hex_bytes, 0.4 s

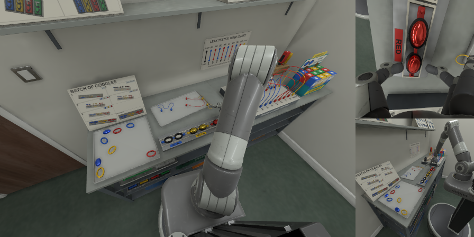R 349 726 587, -6 99 11, -48 -12 87, 51, tips 0 -38 160, 30 124 157, 0 36 162, -30 121 161. Base. Camera 1594, 0 78 62, 100 0 0

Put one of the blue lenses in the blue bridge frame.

88784C74D80C80E7C9AA080080080080080A7F28008008008008187F4800800800
